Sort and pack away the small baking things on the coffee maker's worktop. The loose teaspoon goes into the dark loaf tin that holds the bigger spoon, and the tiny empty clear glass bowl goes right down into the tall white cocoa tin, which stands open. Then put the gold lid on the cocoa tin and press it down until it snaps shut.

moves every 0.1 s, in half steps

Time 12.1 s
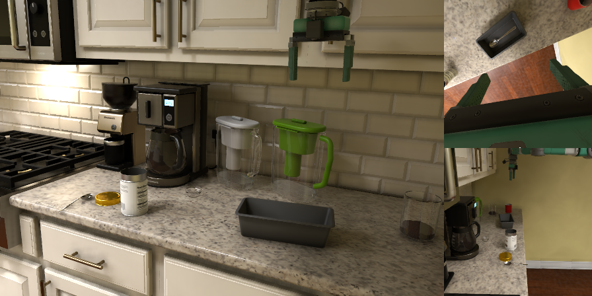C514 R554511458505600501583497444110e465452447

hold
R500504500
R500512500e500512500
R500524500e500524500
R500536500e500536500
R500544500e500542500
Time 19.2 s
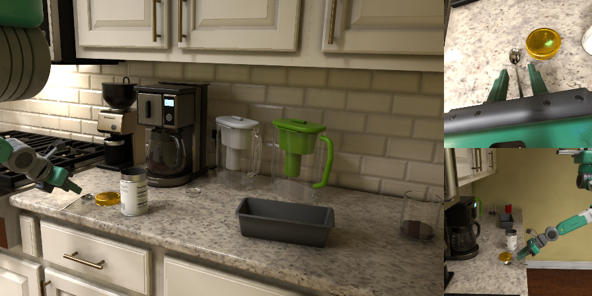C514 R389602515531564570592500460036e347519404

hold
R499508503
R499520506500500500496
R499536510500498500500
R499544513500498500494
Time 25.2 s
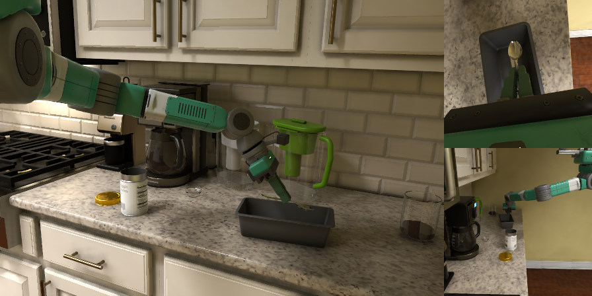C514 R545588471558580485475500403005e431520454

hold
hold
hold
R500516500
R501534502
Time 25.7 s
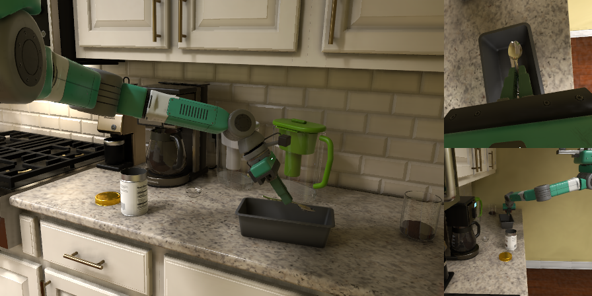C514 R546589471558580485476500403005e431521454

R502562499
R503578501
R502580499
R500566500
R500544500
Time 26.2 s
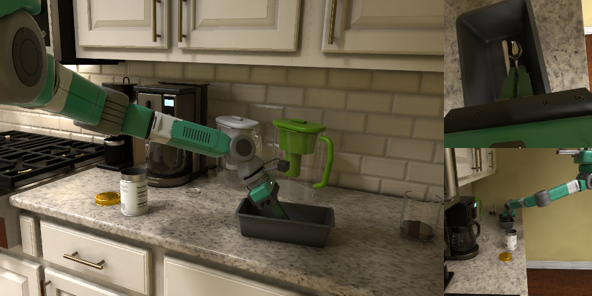C514 R546604471558580485475500403005e435530451

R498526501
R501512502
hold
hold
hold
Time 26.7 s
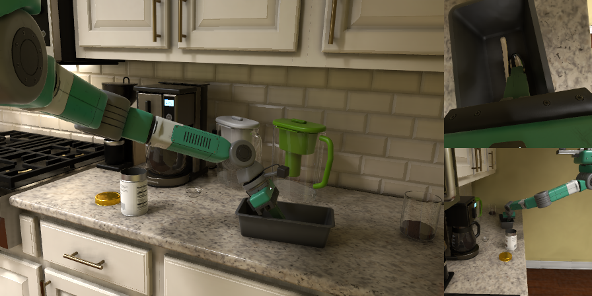C514 R546608471558580485476500403000e436532450

hold
R500498500500500500519
hold
R500500500
hold
hold
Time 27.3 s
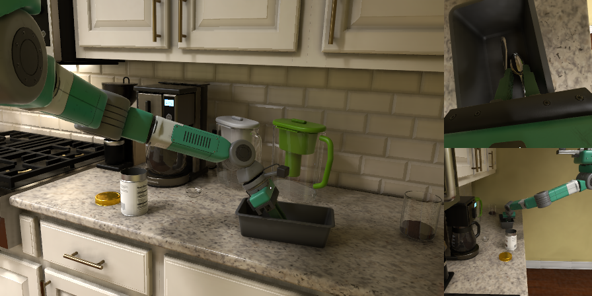C514 R546608471558580485476500403019e436532450

hold
R500482500
R500462500
R498428501
R495406503501500502500
R480404517507500503500
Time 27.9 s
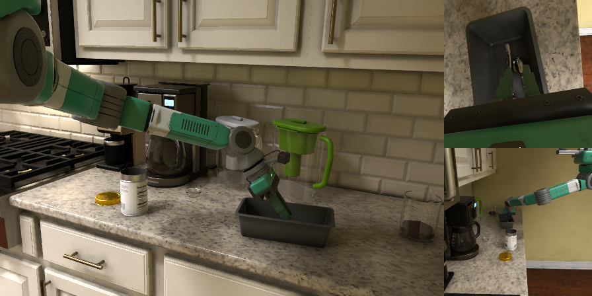C514 R546596471558580486476500403019e433525453

R461420536515498505500
R435452558524494508500
R417476571532492513500
R406496583534492516500
R403504586536492515503
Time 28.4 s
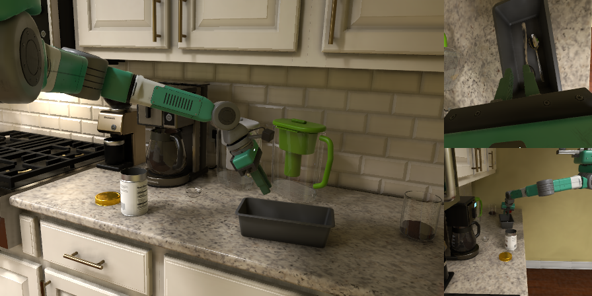C514 R531585484552585505479518404019e421510455

R404510585536492515500
R403514586537492514500
R404518585536490515500
R403522586536490515500
R403524583536490515500
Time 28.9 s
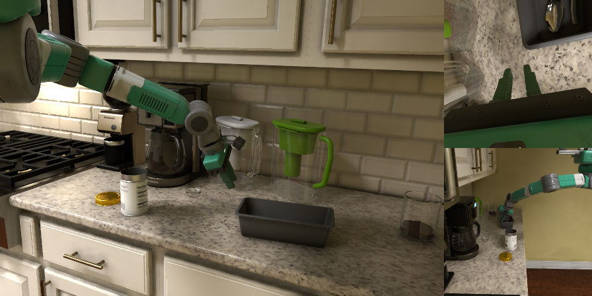C514 R508589505540585534482543412022e411503455

R403528583537490514500
R407532581537490514500
R408534580537490514500
R410536579536490515500
R416536573535492513500
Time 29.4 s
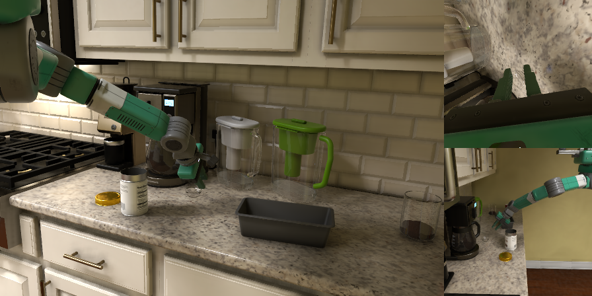C514 R486596524528575560482565426022e403510453

R434530556528494511500
R454522539520494509500
R477512519
hold
hold
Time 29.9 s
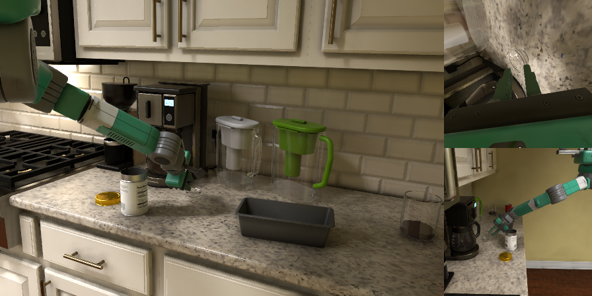C514 R476600532521567571480574436022e400517451

hold
R502506503
R504514507
R505524511
R505532516502500499500
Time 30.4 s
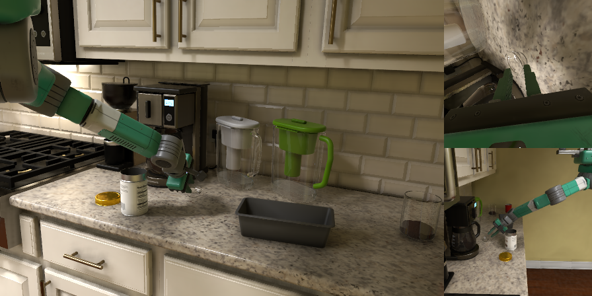C514 R476604534521567571481574436022e402519451

R505534518
R506530517
R504520514
R501512509
R502506503
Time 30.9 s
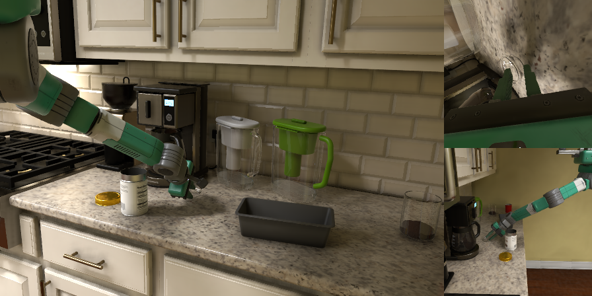C514 R477609537521567571481574436022e406525451

hold
hold
hold
R500500500500500500478
hold
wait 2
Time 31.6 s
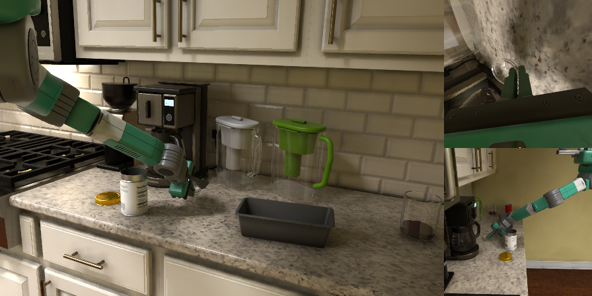C514 R478609537521567571481575436004e406525451

hold
hold
R497488495498500501500
R494476487496498500500
R485456469491496501500e473446506
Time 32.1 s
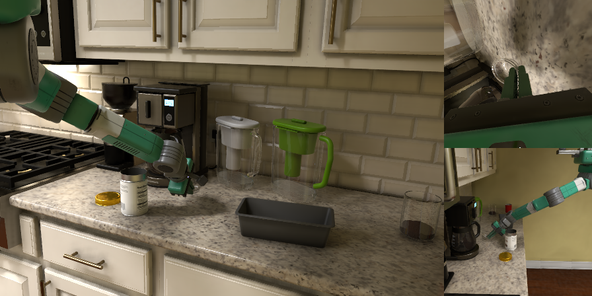C514 R477606536521568570481573435004e405523451

R478444450485492502500
R464432435479490504500
R455428429476488503500
R445426433474488504500
R441422438474488504500
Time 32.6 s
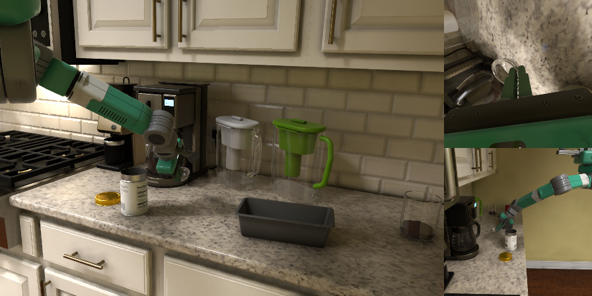C514 R467590521513579560486561422004e394504450

R435420446474488504500
R430424450474486504500
R422430452473486506500
R418436453472486504500
R412454452473488503500
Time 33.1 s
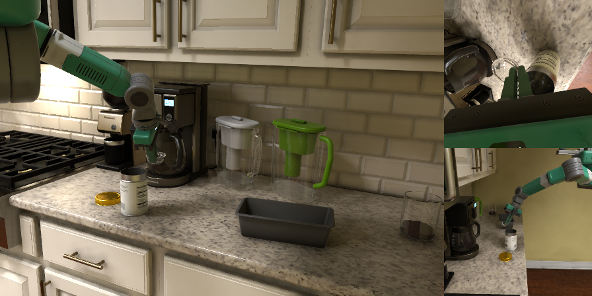C514 R450573509505590543493543410004e383484442

R415474452476488503500
R431494459481490503500
R455504470488494503500
R478506483
hold
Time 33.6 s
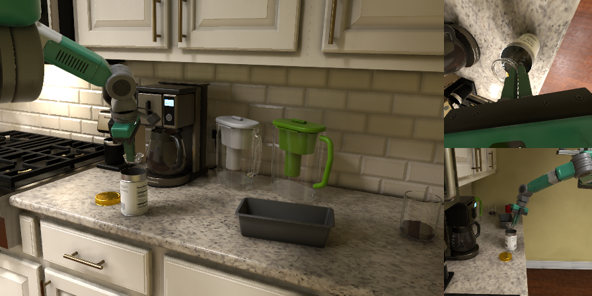C514 R437572501501594533497533406004e375478435

hold
hold
R500506500493500500500
R500514500488500500500
R499524503478498500500
R498532504471498502500
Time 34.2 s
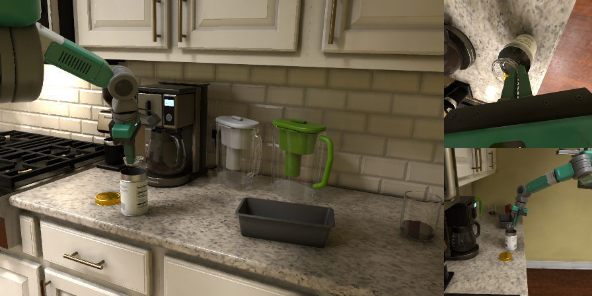C514 R437574501501596526497526404004e376481437

R499538506463500502500
R500542504461500501500
R502544503461500501500
R499544503462500500500
R501546502467500500500
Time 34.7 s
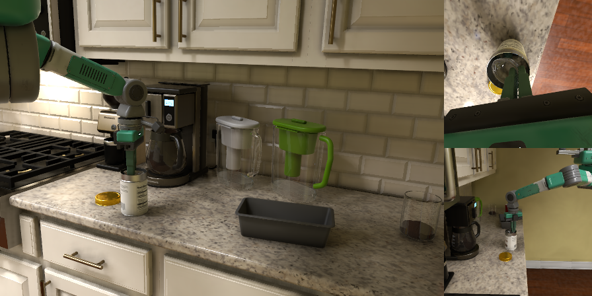C514 R437584502500600495497495400004e384493445

R499550503472500501500
R501554502484500501500
R501556502
R500552500498500501500
R500542500
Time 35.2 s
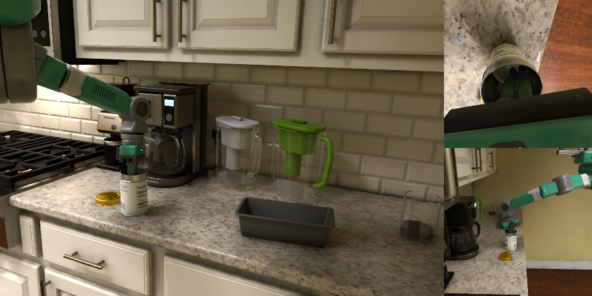C514 R437597503500598481497481402004e391504449

R500528500
R500516500
R500508500
hold
hold
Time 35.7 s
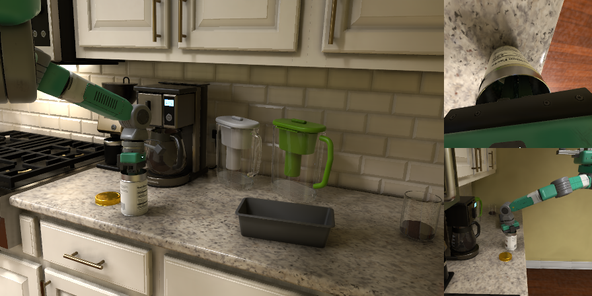C514 R437601503499598481497481402004e392507449

hold
R498500501500500500510
R498500501500500500508
hold
hold
hold
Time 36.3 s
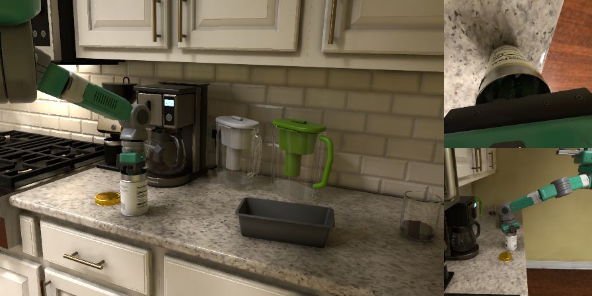C514 R437601503499598481497481402012e392507449

hold
R500484500
R500464500
R500430500
R502406499
R500390504502498499500
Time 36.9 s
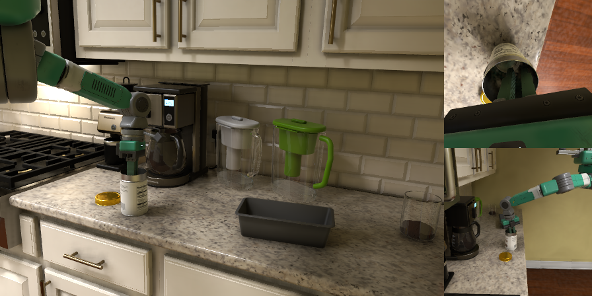C514 R437590503499598482497482402012e390500448

R498390508502496496500
R494410520505488492500
R487434532507482488511
R481460545512476485500
R477474553515472483519
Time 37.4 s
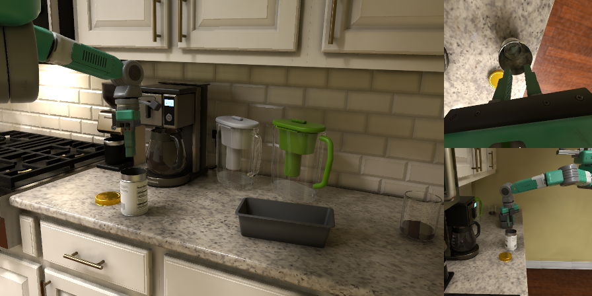C514 R435570508508599488507487401023e385491445

R472486553519468481500
R468494554518468479514
R463504550518470479500
R462510548518470479514
R460518542519468481500e462520477
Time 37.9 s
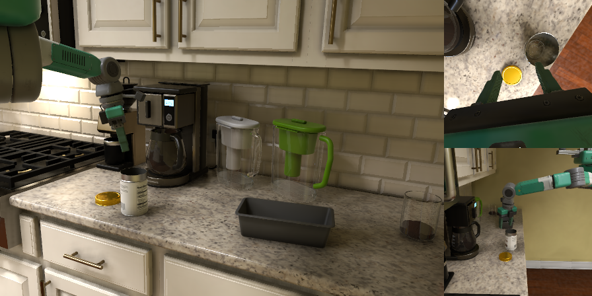C514 R428569521524597505530498405065e377494441

R460526537519468481514e461524475
R461532532519470481500e460526471
R462540526519470481514e458534467
R464546518517470482500
R468546513519468481511
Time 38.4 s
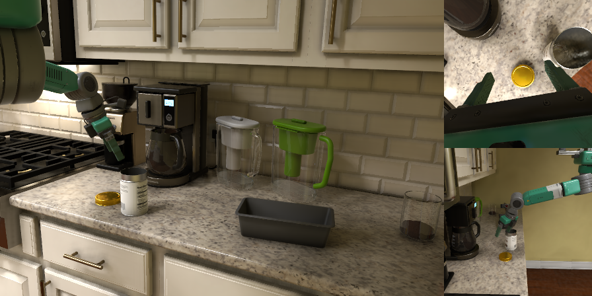C514 R419576528534591524551504414093e368501435

R472552508519468481500
R477554501519470481500
R479554497519470481500
R484556494519468481500
R489554490518468479500
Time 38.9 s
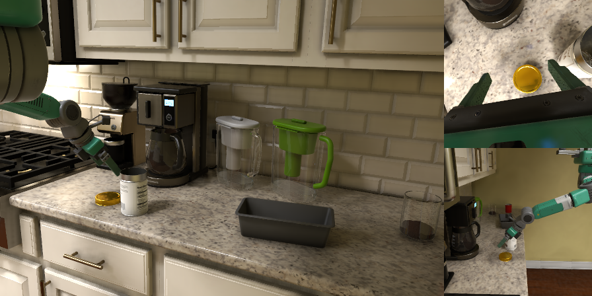C514 R413589529538579549574506433104e360509426

R491554487516470480503e485510481
R494552483517472482500e485528476
R497548481515474483500
R501538483512478485500
R499526491510484489500
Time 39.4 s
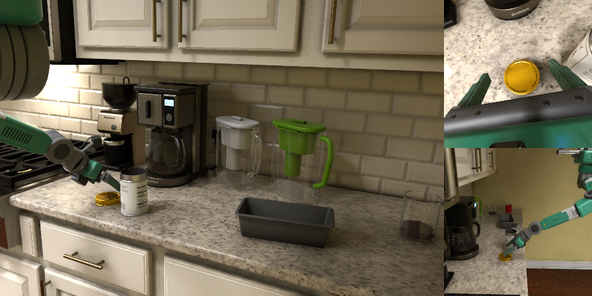C514 R412601525536566566587501451107e356521418

hold
R498504501503496498500
hold
hold
hold
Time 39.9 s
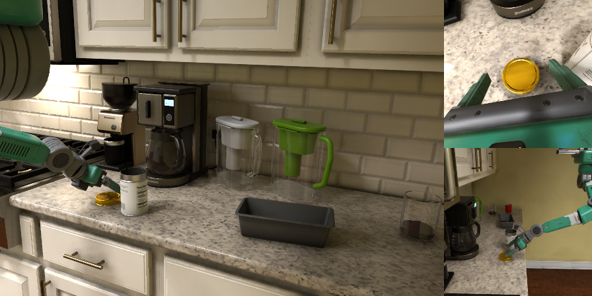C514 R411603525535564569589500455107e356529414

R502508503
R504518507
R506534510
R505542511
R504538507
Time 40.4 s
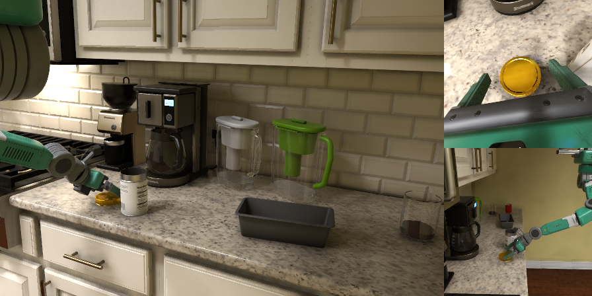C514 R412608526535564569589500455107e358532416

R502526503
hold
R500506500
hold
hold
hold
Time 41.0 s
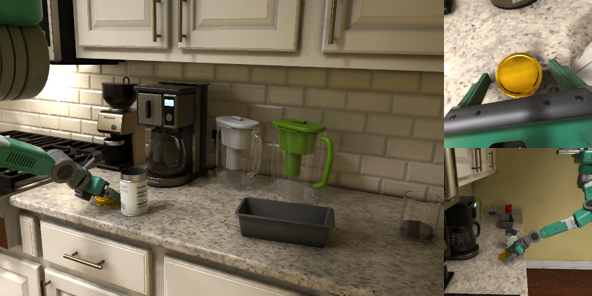C514 R412611527535564569589500455107e360534417

R500500500500500500460
R500500500500500500460
R500500500500500500460
R500500500500500500490
R500500500500500500490
R500500500500500500490
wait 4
R499488503e496480509
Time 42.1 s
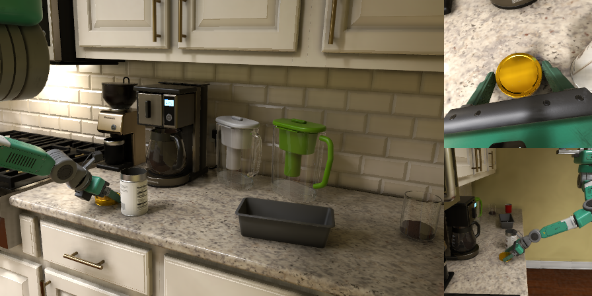C514 R412611527535564569589500455084e360534417

R499472506500502500500e494464516
R500446514500506500500
R498428520500508500500
R499414517500510500500
R499410506500512500500
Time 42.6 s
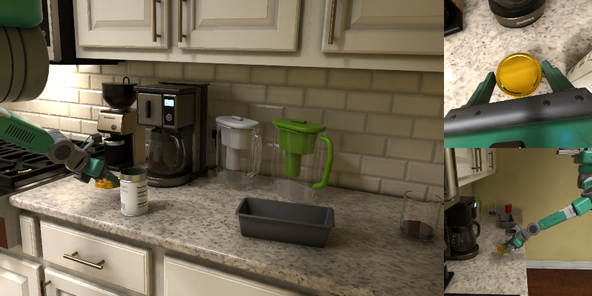C514 R412597530538563567587500450084e359517423

R499408487500514500500e544304555
R498408471500512500500
R505418452498512501500e516374495
R510434441497512499500e497412473
R513452449498510501500e493442474
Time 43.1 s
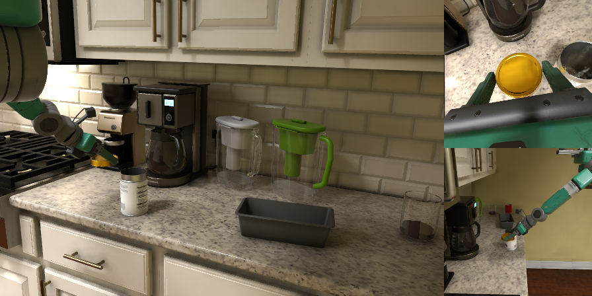C514 R413577521544563563582500442084e362483426

R511472462500508500500e495464482
R508488479e499482491
Re501492497
Re501500502
Re500500500
Re500500500
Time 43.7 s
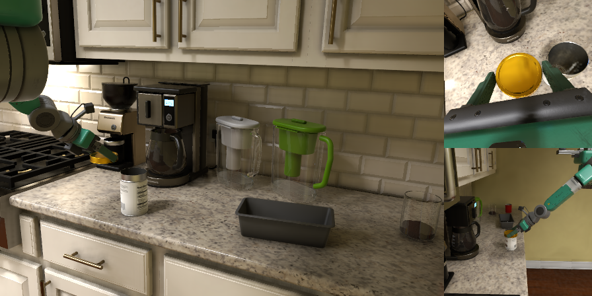C514 R414575518546563562580500440084e362478423

Re500500500
Re500500500
Re500500500
Re500500500
R508500497498500501500
R522502493495500503500
R546502487490500506500
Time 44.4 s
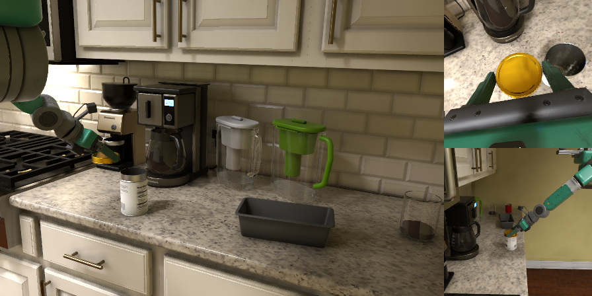C514 R416575517545565561580500440084e362479423

R574504479483500511500e496524505
R592502473479500516500e513516520
R600502472477500517500
R587508473481500515500
R563516479485500510500
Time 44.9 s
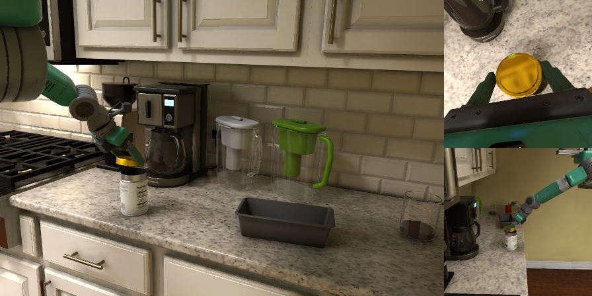C514 R437576511537579550580500441084e365482428

R535520485492500505500
R516518492
R507514496
hold
hold
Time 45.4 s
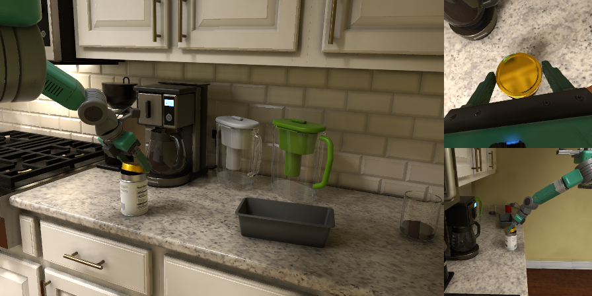C514 R440580510536580548580500441084e367484431

hold
R497500499
R495500496
R493500493
R495500492
R496502493502502499500
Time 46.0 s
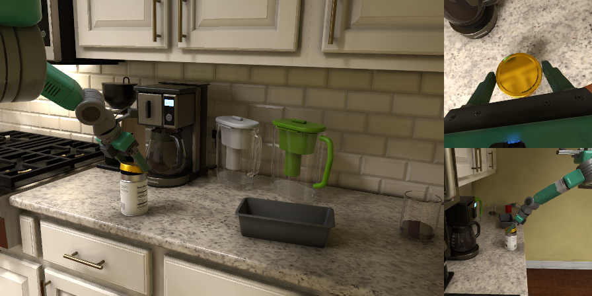C514 R439580508536580548580500441084e366484430

R497504495508502495500
R497506495513500491500e461550473
R497506495516500488500
R498506497517500487500
R499506498519500485500
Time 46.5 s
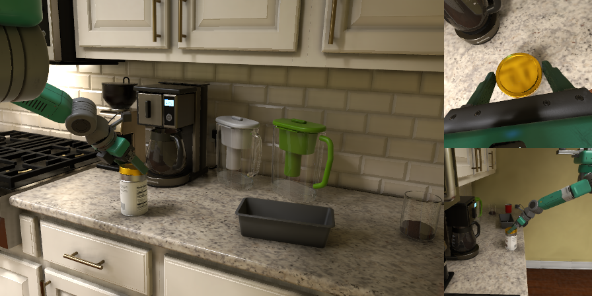C514 R438581508542571556580500440084e358495424

R498508497519498485500
R499508498514500489500
R500510500
R502508503
R501506502
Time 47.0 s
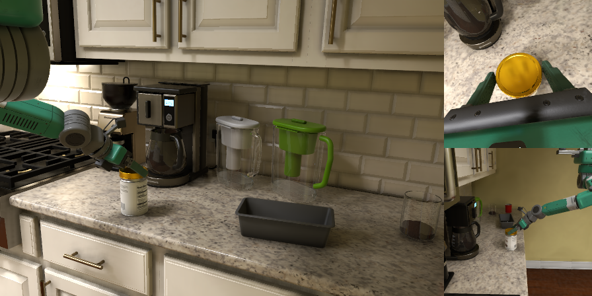C514 R438583508547564562580500440084e353510417

hold
hold
hold
R500506500
R500512500
R500514500
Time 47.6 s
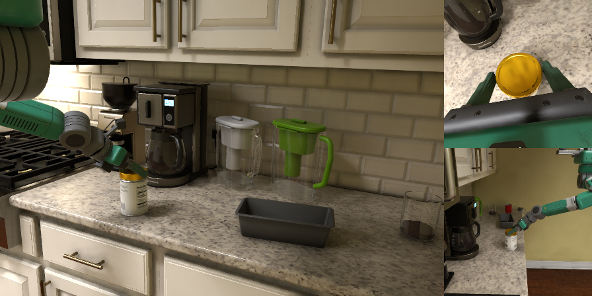C514 R438583508547563562580500440084e353511417

R499516498
hold
hold
R499510498
R500508500498498501524
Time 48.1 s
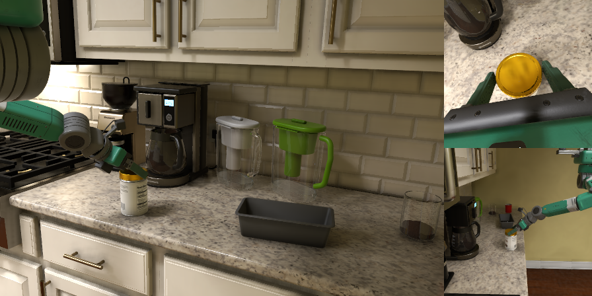C514 R438584508547563562580500440086e353512417

R500504500e506492510
R501496502e502484506
R498492501e500480504
R499496498e501494502
R498488497e500490500
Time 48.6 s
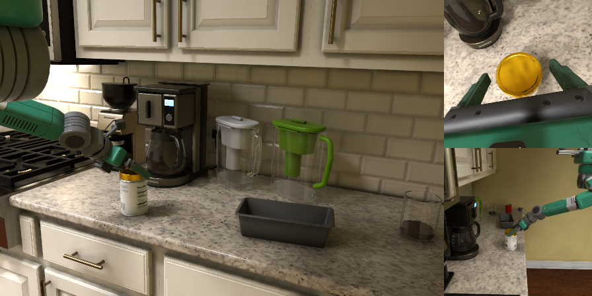C514 R438584508546563562580500440108e353510418

R496476493e493480493
R484456479e482456479
R473442465e474444467
R461436449
R456436442
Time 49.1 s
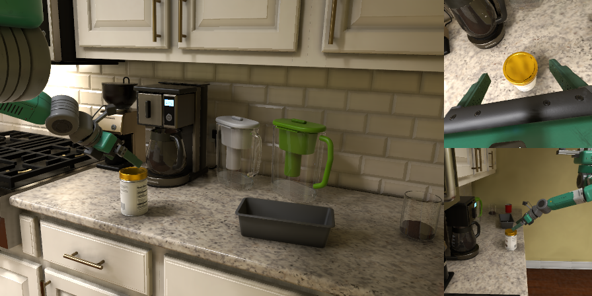C514 R433572500546563562580500441108e349501411

R461454446
R471468462
R485484481
hold
hold
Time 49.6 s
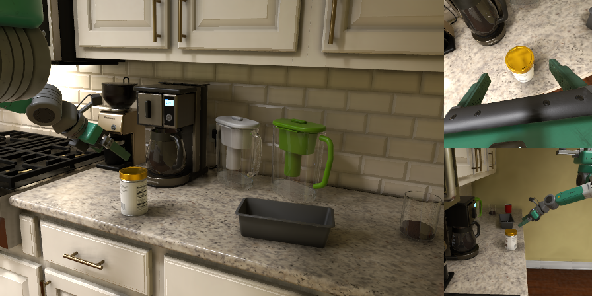C514 R428566494546563562580500440108e345492402

hold
hold
hold
hold
hold
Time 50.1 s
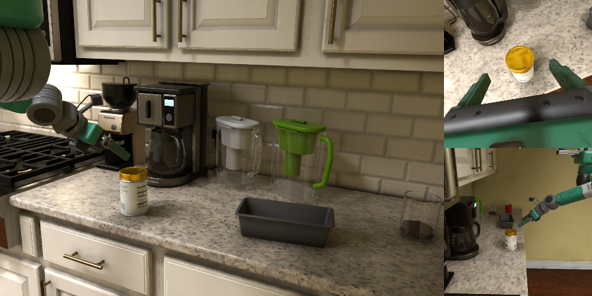C514 R428566494546563562580500440108e345492402

hold
hold
hold
hold
hold
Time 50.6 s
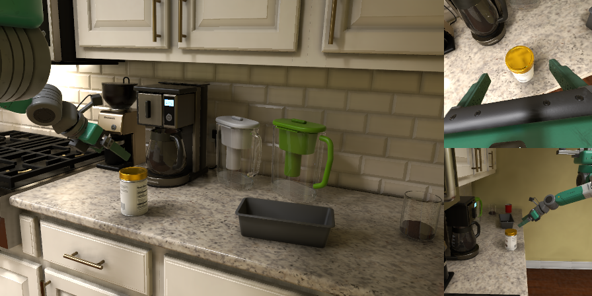C514 R428566494546563562580500440108e345492402

done
